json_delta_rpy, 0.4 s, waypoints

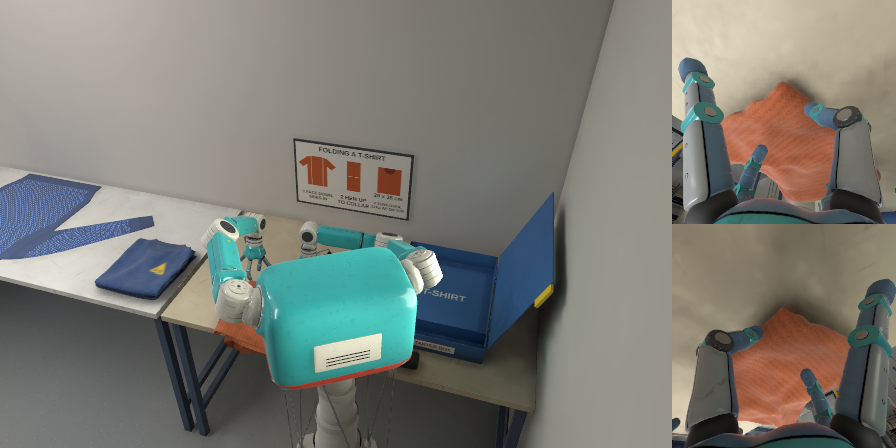R 437 -3 80, -17 11 -98, -83 53 20, 62, tips 0 -38 123, 95 0 110, 0 37 123, -96 0 109. L 548 183 85, -18 12 -98, 82 -53 -21, 61, tips 0 38 123, 93 0 112, 0 -37 123, -94 0 111. Base. Camera -1094 285 1456, 79 -21 -58, -26 -97 -1

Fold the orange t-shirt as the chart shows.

{"right": {"position": {"x": -1.7, "y": 0.8, "z": -54.9}, "rotation": {"roll": 0.5, "pitch": 0.8, "yaw": -0.1}, "grip": 0.50, "thumb": {"thumb_x": 0.0, "thumb_y": -0.3, "thumb_z": 0.6}, "index": {"index_x": 1.8, "index_y": 0.0, "index_z": -1.1}, "middle": {"middle_x": 0.0, "middle_y": 0.8, "middle_z": 0.1}, "ring": {"ring_x": -1.0, "ring_y": 0.0, "ring_z": 0.3}}, "left": {"position": {"x": -1.8, "y": -0.4, "z": -55.2}, "rotation": {"roll": 0.5, "pitch": 0.8, "yaw": -0.3}, "grip": 0.50, "thumb": {"thumb_x": 0.0, "thumb_y": 0.7, "thumb_z": 0.2}, "index": {"index_x": 0.8, "index_y": 0.0, "index_z": -1.0}, "middle": {"middle_x": 0.0, "middle_y": -1.6, "middle_z": 0.3}, "ring": {"ring_x": -2.4, "ring_y": 0.0, "ring_z": -2.5}}, "base": {"forward": 0.2, "left": 0.0, "turn_left": 0.0}}
